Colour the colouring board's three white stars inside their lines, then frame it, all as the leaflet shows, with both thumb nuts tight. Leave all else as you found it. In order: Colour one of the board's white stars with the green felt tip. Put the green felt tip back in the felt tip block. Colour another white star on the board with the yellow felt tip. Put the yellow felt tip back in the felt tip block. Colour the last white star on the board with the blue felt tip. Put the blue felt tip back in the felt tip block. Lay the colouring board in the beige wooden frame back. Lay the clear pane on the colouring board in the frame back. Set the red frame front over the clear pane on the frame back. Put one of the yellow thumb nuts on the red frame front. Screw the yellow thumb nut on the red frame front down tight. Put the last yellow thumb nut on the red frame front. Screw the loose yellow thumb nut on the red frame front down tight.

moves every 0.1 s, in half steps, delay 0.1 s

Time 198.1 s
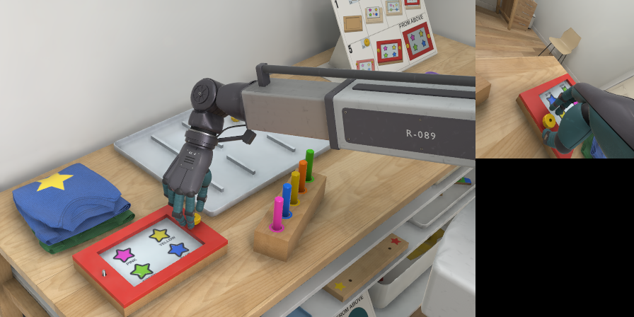C534 R485697487499600502466501406036t515522622i524573623m506573623r491531578l481532570e513640499

R501498503496392498500
R499502502499398497500
R499508502499412497500
R501508503499438497500
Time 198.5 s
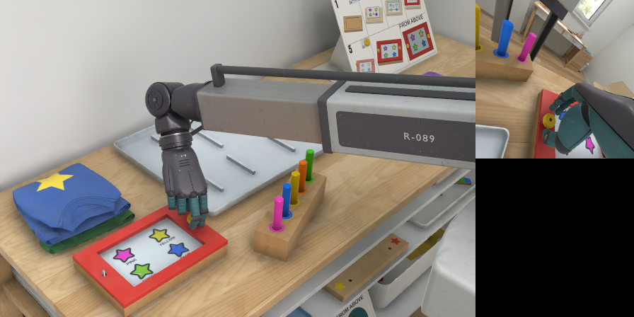C534 R485697487499600501542501409036t515522622i524573623m506573623r491531578l481532570e493640499

R501504503499472497500
hold
hold
R503500504t500501500i500498500m500497500
R504502505t500505500i500495500m500494500
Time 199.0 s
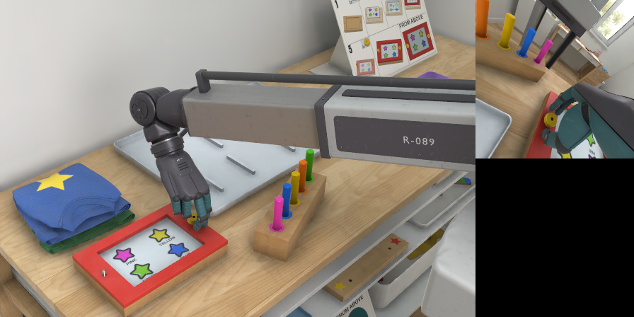C534 R485698487500600500559500419036t515522622i524573623m506573623r491531578l481532570e486642496

Rt500508500i500492500m500491500
Rt500510500i500495500m500494500
R501500503500502500500t500504500i500494500m500494500
R501500503500508500500t500499500i500499500m500497499
